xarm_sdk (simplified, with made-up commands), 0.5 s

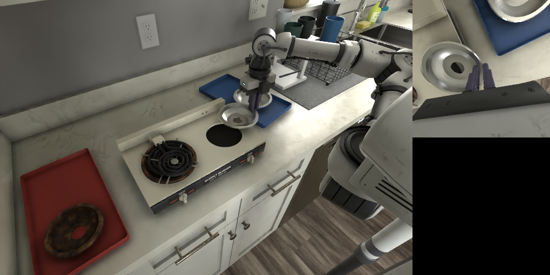R 632 -108 119, 0 0 -100, -11 -99 0, 10. Base. Camera 201 393 585, 59 -41 -69, -57 -82 -1
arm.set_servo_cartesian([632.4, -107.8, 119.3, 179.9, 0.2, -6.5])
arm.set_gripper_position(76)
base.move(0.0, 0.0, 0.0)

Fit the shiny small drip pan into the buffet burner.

arm.set_servo_cartesian([628.3, -66.3, 119.6, 180.1, 0.4, -2.6])
arm.set_gripper_position(0)
base.move(0.1, 0.0, 0.0)
